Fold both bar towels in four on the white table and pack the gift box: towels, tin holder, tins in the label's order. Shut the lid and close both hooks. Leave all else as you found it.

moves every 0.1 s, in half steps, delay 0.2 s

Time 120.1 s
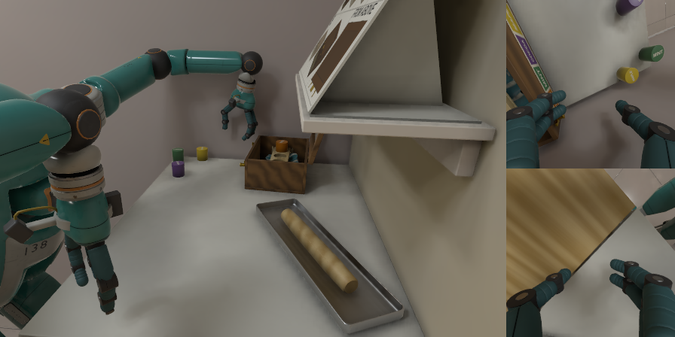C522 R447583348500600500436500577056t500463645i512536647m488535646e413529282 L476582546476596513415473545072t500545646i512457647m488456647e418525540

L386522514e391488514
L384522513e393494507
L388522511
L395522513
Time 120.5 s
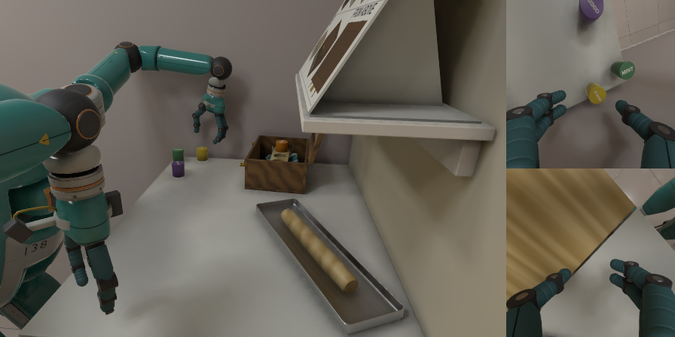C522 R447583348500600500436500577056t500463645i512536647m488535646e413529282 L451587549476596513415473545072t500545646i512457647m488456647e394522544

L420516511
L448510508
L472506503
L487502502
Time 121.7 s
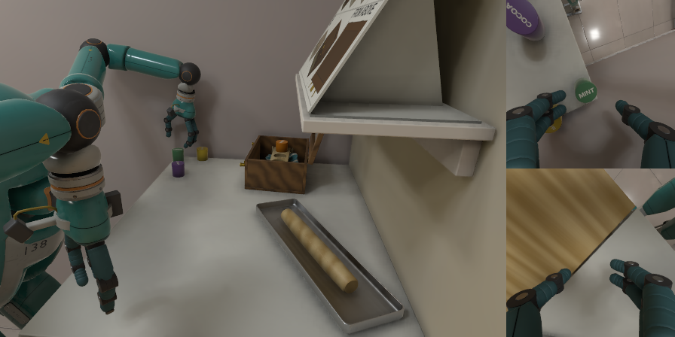C522 R447583348500600500436500577056t500463645i512536647m488535646e413529282 L435591550476596513415473545070t500544646i512458647m488457647e376520541

L493552496t500488500i500512500m500512500
L497556497t500488500i500512500m500512500
L499544499t500488500i500512500m500512500e510508504
L500526500500498500500t500496499i500504499m500503499
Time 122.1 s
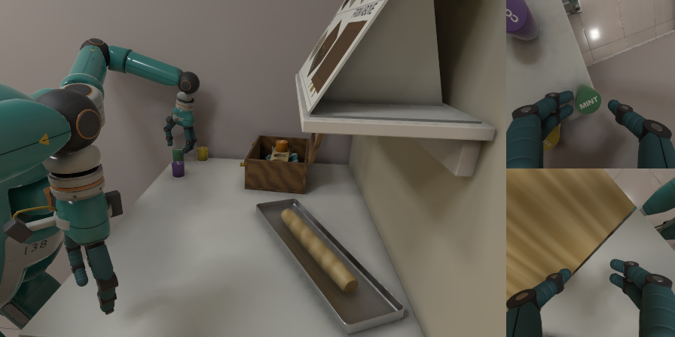C522 R447583348500600500436500577056t500463645i512536647m488535646e413529282 L433602550476596513415472545040t500529646i512472647m488472647e377520541

L500512500t500492497i500506498m500507498
Lt500485495i500508497m500511497
L500502500t500483494i500510497m500512497
Li500510498m500513497
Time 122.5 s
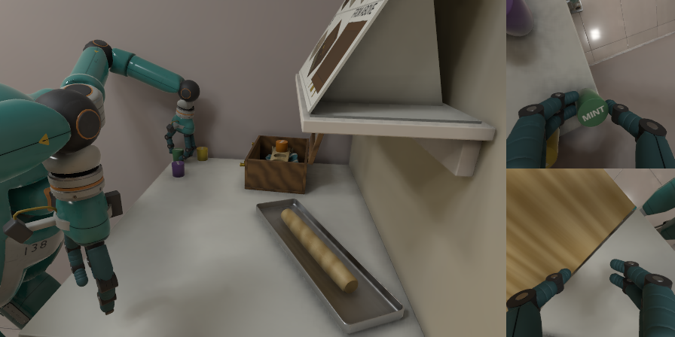C522 R447583348500600500436500577056t500463645i512536647m488535646e413529282 L433604550476596513415473544035t500527645i512476646m488474646e378521542

Lt500484495
hold
hold
L500476500
L503450500
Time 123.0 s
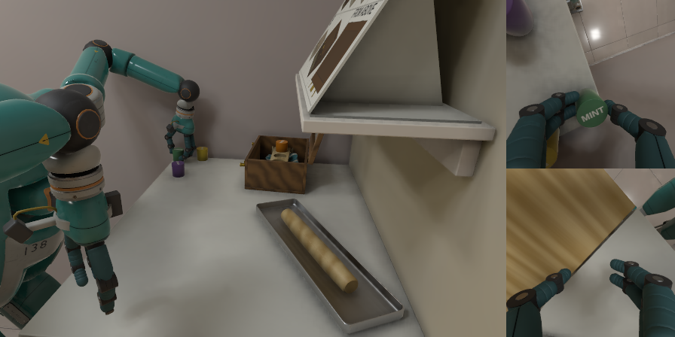C522 R447583348500600500436500577056t500463645i512536647m488535646e413529282 L433604550476596513415473544034t500526645i512476646m488474646e378521542

L514434497500502500500t500488497i500509498m500512497
L530430493t500490497i500508498m500511497e511502503
L558446484500502500500t500488497i500509498m500513497e545506511
L586464478499504499500t500486496i500511497m500514497e575508515
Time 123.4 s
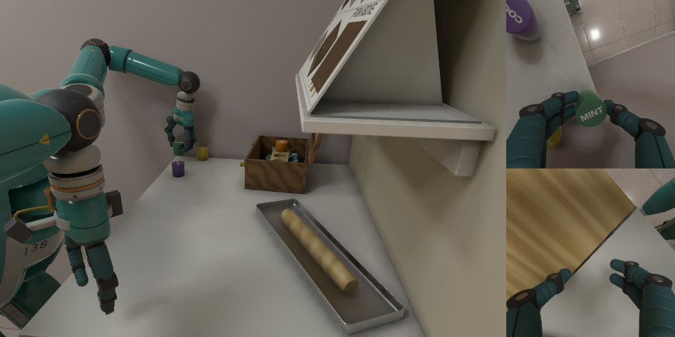C522 R447583348500600500436500577056t500463645i512536647m488535646e413529282 L437591549476596513415473545034t500525645i512476646m488473646e378520541

L602474473499504499500t500485495m500515496e592508512
L606474472500504497500m500514496
L604474470500504497500t500488496i500509497m500512496
L603476472499504496500t500490497i500507498m500510497
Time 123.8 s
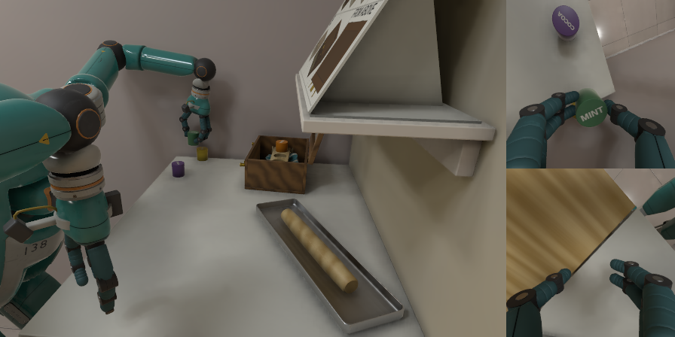C522 R447584348500600500436500577056t500463645i512536647m488535646e413529282 L454585544477597512416474547034t500525645i512476646m488474647e396522543

L604476473499504496500
L604476473500504497500t500488497i500508498m500512497
L606478472500504497500t500487496i500510497m500513496
L606484472500504497500t500485496i500511497m500514496
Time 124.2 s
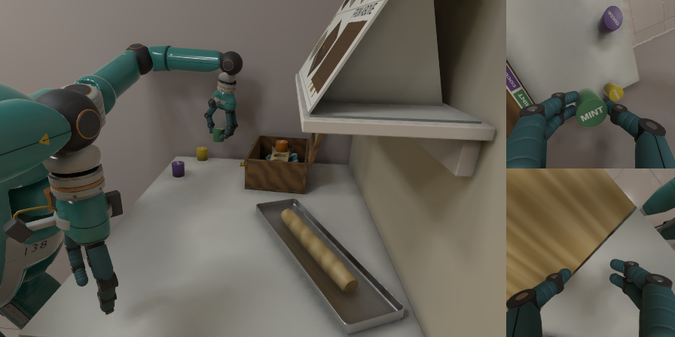C522 R447583348500600500436500577056t500463645i512536647m488535646e413529282 L480579538480597512416477550034t500526645i512476646m488473646e418525541

L602492473500504497500t500487496i500510497m500513496e594512455
L599498473500504497500t500485495i500511497m500514496e587510448
L597502475501502496500e587508440
L593510476501502496500e587514434
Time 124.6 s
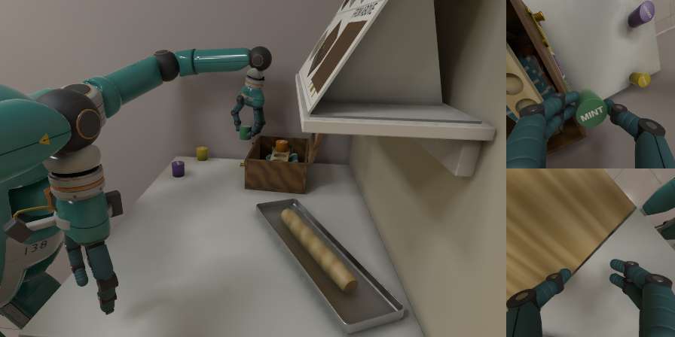C522 R447583348500600500436500577056t500463645i512536647m488535646e413529282 L502576532482598512418478552034t500525645i512476646m488474646e439528531

L589518478
L576530482500502497500
L547536490
L517534497
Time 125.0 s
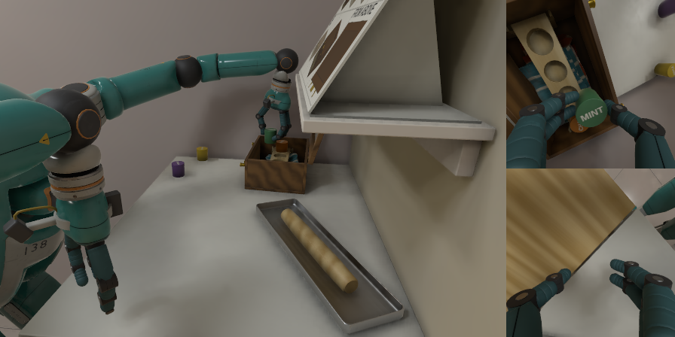C522 R447583348500600500436500577056t500463645i512536647m488535646e413529282 L521580527483598512418479553034t500525645i512476646m488474646e456532515

L501524501t500488497i500509498m500513497
L499512501t500491497i500507498m500511497
L499506501
hold
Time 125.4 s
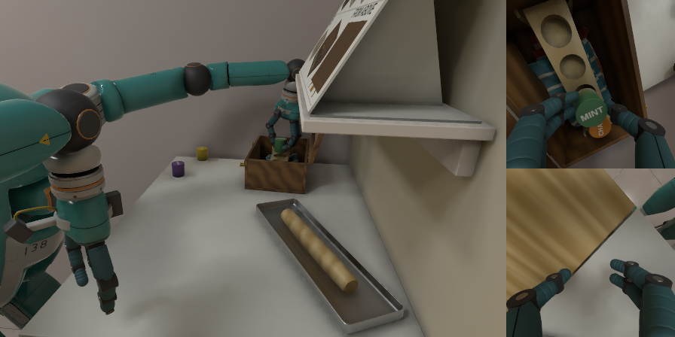C522 R447583348500600500436500577056t500463645i512536647m488535646e413529282 L523585527483598512418479553034t500525645i512476646m488473646e458534514

hold
hold
L499502501498500487500
L496508501497500477500
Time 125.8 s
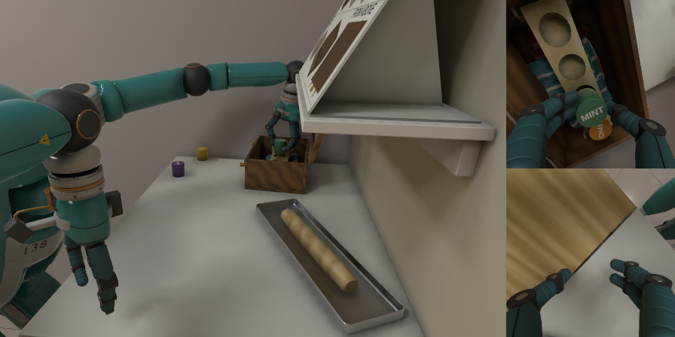C522 R447583348500600500436500577056t500463645i512536647m488535646e413529282 L523586527484598512418480553034t500526645i512476646m488474646e458535514

L492510500495500479500t500489497
L493512499496500487500
L496510499
L497508500500500503500
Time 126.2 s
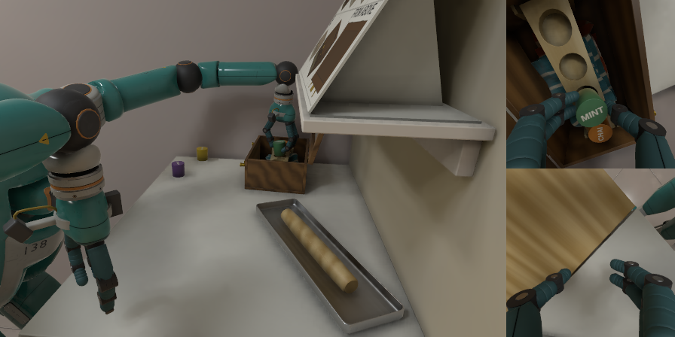C522 R447583348500600500436500577056t500463645i512536647m488535646e413529282 L522589527498599510416492554034t500526645i512476646m488474646e449534524

L501508501502500513500
L506512500503500520500
L507514498504500518500i500508498
L506514500503500514500t500490498i500507498
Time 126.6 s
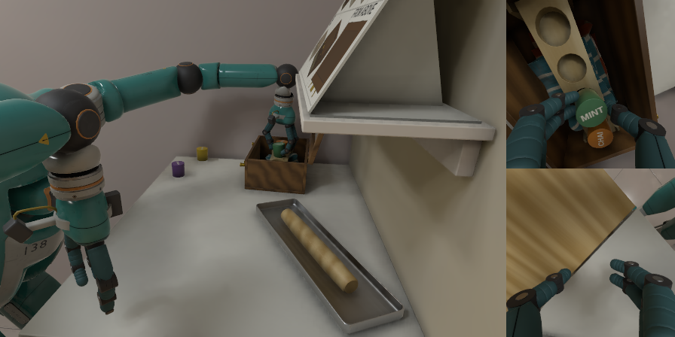C522 R447583348500600500436500577056t500463645i512536647m488535646e413529282 L522590527490599511417485554034t500526645i512476646m488473646e453536520

hold
Lt500489497i500507498
Lt500486496i500508498m500511497
Lt500485495i500509497m500513497
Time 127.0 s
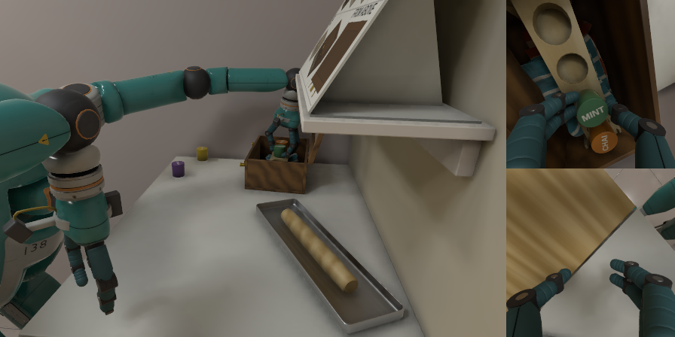C522 R447583348500600500436500577056t500463645i512536647m488535646e413529282 L523591527484598512418480553034t500526645i512476646m488474646e458537515

Lt500488497i500507498m500510498
Lt500496499i500502499m500503499
L499502501t500501500i500499500m500499500
Lt500502500i500498500m500498500
L500500500t500503500i500497500m500497500
L500494500t500504500i500495500m500495500
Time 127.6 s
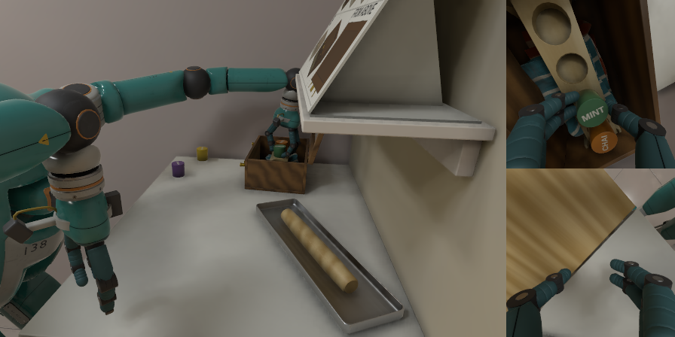C522 R447583348500600500436500577056t500463645i512536647m488535646e413529282 L522591527484598512418480553037t500528645i512475646m488473646e457537515

L500484500t500513500i500485501m500486501
L500462500t500515500i500482501m500483501
L494444500501498499500i500486500m500488500
L467450496501490496500m500494500
